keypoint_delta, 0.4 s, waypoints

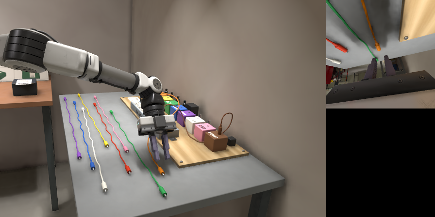R 20 386 672, 23 77 -60, 94 0 35, 22. Base. Camera 443, 2 33 94, 100 -6 0

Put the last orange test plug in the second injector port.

R500541500
